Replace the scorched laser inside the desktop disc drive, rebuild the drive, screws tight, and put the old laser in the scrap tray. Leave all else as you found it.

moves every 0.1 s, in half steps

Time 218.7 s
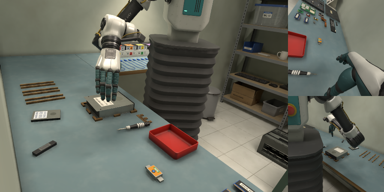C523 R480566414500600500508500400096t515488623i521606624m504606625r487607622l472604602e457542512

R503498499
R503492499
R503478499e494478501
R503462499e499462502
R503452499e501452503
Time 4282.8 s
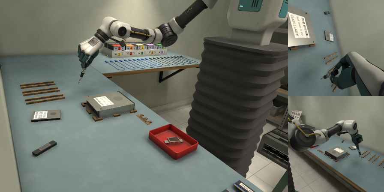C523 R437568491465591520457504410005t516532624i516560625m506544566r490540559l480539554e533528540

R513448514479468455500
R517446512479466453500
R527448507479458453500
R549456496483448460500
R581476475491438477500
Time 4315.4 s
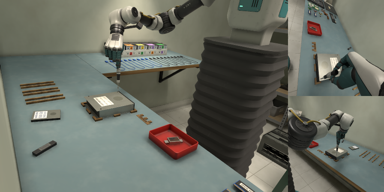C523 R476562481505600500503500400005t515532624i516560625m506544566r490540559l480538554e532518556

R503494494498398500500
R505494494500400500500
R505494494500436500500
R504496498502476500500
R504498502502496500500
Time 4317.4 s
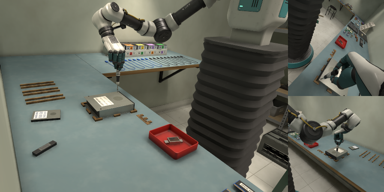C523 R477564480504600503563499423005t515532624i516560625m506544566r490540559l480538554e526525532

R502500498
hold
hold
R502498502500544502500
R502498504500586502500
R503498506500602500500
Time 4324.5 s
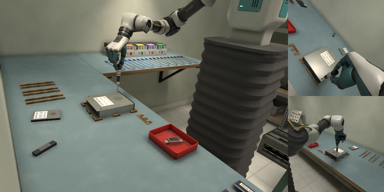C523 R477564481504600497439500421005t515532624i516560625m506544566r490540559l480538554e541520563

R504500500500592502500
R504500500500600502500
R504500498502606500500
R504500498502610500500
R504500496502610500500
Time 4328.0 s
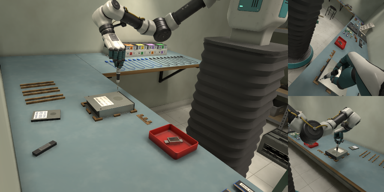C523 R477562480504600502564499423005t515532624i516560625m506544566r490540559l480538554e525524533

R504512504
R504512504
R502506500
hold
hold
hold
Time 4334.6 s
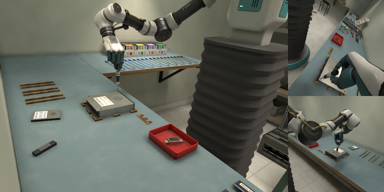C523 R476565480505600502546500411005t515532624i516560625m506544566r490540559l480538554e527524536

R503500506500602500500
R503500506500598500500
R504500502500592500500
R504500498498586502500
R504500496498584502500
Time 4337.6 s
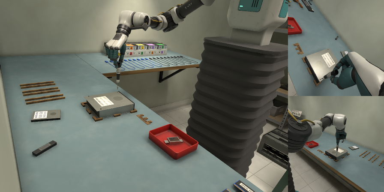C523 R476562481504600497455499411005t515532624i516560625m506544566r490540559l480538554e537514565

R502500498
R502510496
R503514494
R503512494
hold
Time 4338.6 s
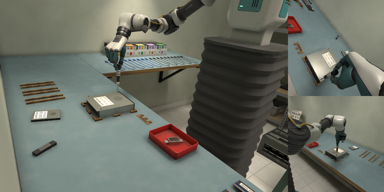C523 R476564481504600497455499411005t515532624i516560625m506544566r490540559l480538554e539518563

R500488500
R500494500
R502502500
R502508498
R502506498
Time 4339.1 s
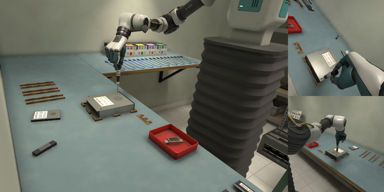C523 R476565481504600497454499411005t515532624i516560625m506544566r490540559l480538554e539517564

hold
hold
R500500498t501510498i501493498m500499507r500500506l499501505
R500502498t502521493i503482493m500499504r500501504l499501503
R500504498t503529488i505474488m500501500r499502500l500501500
R502506498m500500497r500500497
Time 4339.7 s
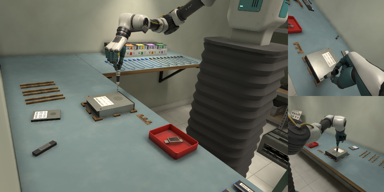C523 R476565481504600497455499411003t515534624i516560625m506544570r490541562l479539557e539518563

R502508498i505473487m500500497r500500497l501501498
R502508500m500500497r500501497l500501498
Rm500500497r500501497l500500498
Rm500500497l500500498
Rm500501497r500501498l500501498
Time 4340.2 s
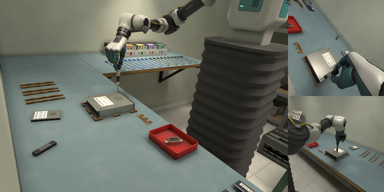C523 R476565481503600496455498411003t515534624i516560625m506544565r490542558l479540553e539518563

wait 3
Rr499501499l501498502
hold
hold
Rl502498501
hold
Rl501499501
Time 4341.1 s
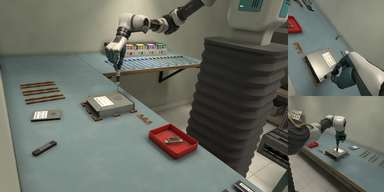C523 R476565481503600496455498411004t515534624i516560625m506545563r490543556l480538554e539518563

hold
hold
hold
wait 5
R502510500502516498500
R502512500502532498500
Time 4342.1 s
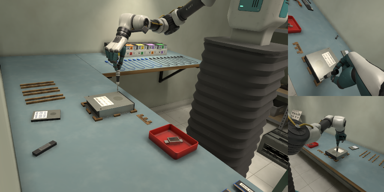C523 R476565481503600496451498413003t514534624i516560625m506545563r490543556l479538554e540519563

R504510500502540500500
R504510502502540500500
R502510502500540498500
R502512500500542498500
R502510500502542498500
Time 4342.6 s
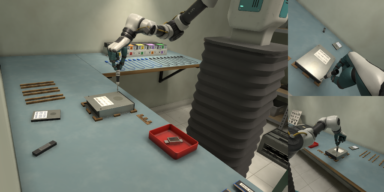C523 R476565481502600495424498435003t514534624i516560625m506545563r490543556l479538554e547527559

R504510500502542498500
R502510500502540498500
R502510500502540498500
R502510498502542498500
R504510498500538498500
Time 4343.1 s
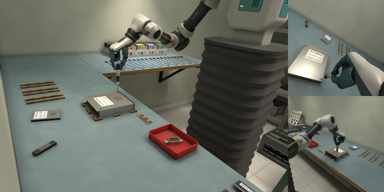C523 R477565482500600495406499466003t513535624i517560625m506545563r490543556l479538554e554538547

R504510498500526500500
hold
R502510500502502498500
hold
hold
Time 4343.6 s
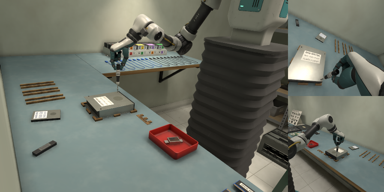C523 R477565482499600495403498477003t512535623i517560625m506545563r490543556l479538554e557541543

R502510498502516498500
R502510498502532498500
R504510498500540498500
R504510498500540498500
R504510498500540498500
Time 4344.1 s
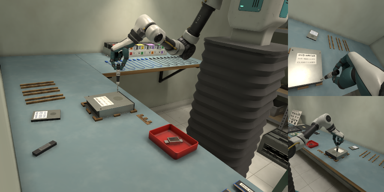C523 R477565482498600495400498502003t510535623i517560625m506545563r490543556l479538554e560546532

R502510498502538498500
R502510498502538498500
R504510498502536498500
R504510496500524498500
R502510496500510498500
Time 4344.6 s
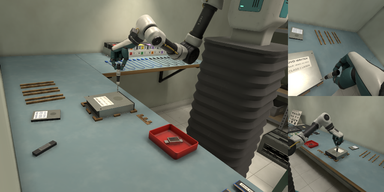C523 R477565481497600496405498531002t507535623i517559624m506545563r490543556l479538554e562548520

hold
hold
Rt508506499i500491497m500499511r501497510l500501505
Rt509510498i500493498m500499509r500497508l500502504
Rt509519495i501486495m500500504r500499503l500502500
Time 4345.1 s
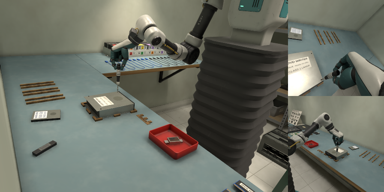C523 R477565482497600496405499532003t508533623i516559624m507543571r490540563l479539558e562548519

Rt508523492i502483493m500500497r500500497l501500497
Rl501500497
Rm500500497r500500497l500500498
Rt509522493m500500497l501499499
Ri503482493
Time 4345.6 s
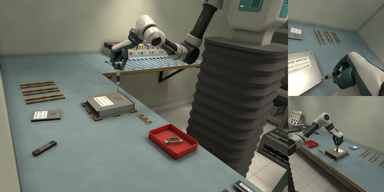C523 R477565482497600496405499532002t507535623i516560624m507544567r490541559l479539554e562548519

hold
hold
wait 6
Rt513521493l500499500
hold
hold
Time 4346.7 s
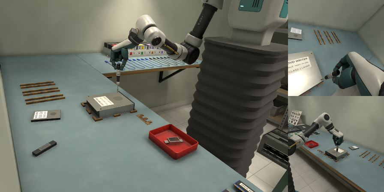C523 R477565482497600496405499532003t509534624i516560624m507544566r490541559l479537554e562548519

Rt512518495i503485495
hold
Ri502484494
hold
hold
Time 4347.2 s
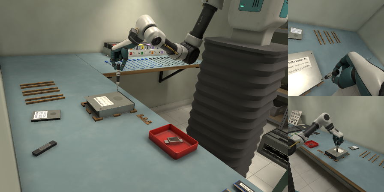C523 R477565481497600496405499532003t511534624i516560625m507544565r490541559l479537554e562548519

hold
Rt513518495i503484494
hold
hold
hold
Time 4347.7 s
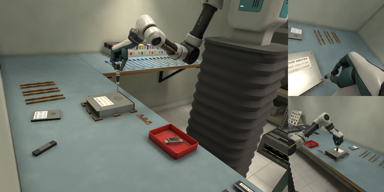C523 R477565481497600496405499532004t516533625i517560625m507544565r490541559l479537554e562548519

hold
hold
hold
hold
hold
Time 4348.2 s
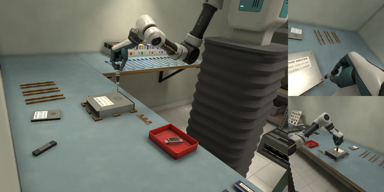C523 R477565481497600496405499532004t518533625i517560625m507544565r490541559l479537554e562548519

R504508500500514498500
R504508498500524498500
R502508496500530498500
R502508496502530498500
R502508498502530500500
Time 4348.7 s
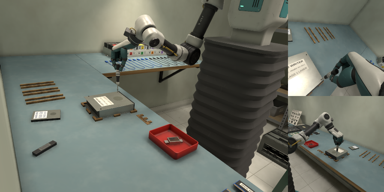C523 R477565482497600496414499551004t518533625i517560625m507544565r490541559l479537554e562548513

R502508498500528500500
R504508498500518498500
hold
R502508498
hold
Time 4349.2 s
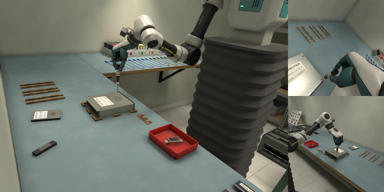C523 R477565482496600497419499559004t518533625i517560625m507544565r490541559l479537554e561548510

R502508498500504498500
R502510498500516500500
R504510496500528500500
R504510496502532498500
R502510496500532498500
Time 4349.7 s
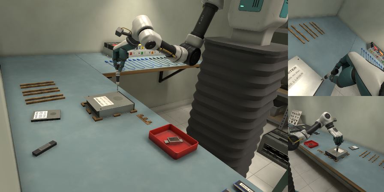C523 R477565482495600498432498573004t518533625i517560625m507544565r490541559l479537554e560547505

R502510498500522498500
hold
hold
R500498498500500500500
hold
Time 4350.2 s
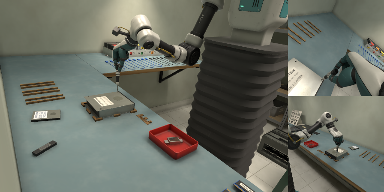C523 R477565481495600497436499577004t521533625i516560625m507544565r490541559l479537554e559546503

hold
hold
hold
Rt505518494
Rt506518494
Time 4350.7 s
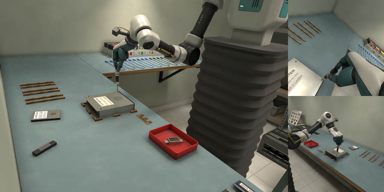C523 R477565481495600498437499577003t526534625i516559624m507544565r490541559l479537554e559546503

Rt506517494
Rt501515495i502486495
Rt496514496i502487496
Rt491513496i502489496
hold
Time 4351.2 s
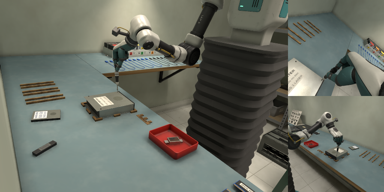C523 R477565481495600498437499577002t529535625i516558624m507544565r490541559l479537554e559546503

hold
hold
R502494500t488504499i500502501m499500509r500500507l500502505
R502488500t488508498i500498500m499500508r500500506l500502504
R502482498t492512497i501492498m500500503r500500502l500502501
